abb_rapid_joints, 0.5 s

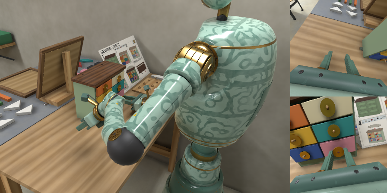R joints 5 3 -45 86 -72 -46 -78, 479 -23 66, 99 8 -11, 8 -100 1, 32. L joints 13 67 -40 129 32 -72 -91, 434 329 125, 71 6 -70, 8 -100 0, 41. Torso joints 416. Base. Camera -162 887 716, 43 -76 -49, -86 -51 5
T_ROB_R: MoveAbsJ [4.6,3.0,-44.7,86.4,-71.8,-46.1,-77.7], vmax, fine, tool0;
T_ROB_R: g_MoveTo 32.5;
T_ROB_L: MoveAbsJ [13.2,67.1,-39.8,128.5,32.0,-71.9,-91.1], vmax, fine, tool0;
T_ROB_L: g_MoveTo 40.5;
Set_torso [415.9];
Set_base [0.0,0.0,0.0];

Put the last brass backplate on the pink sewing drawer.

T_ROB_R: MoveAbsJ [5.3,2.4,-44.4,85.2,-72.0,-46.3,-77.3], vmax, fine, tool0;
T_ROB_R: g_MoveTo 0.0;
Set_base [0.1,-0.2,0.0];
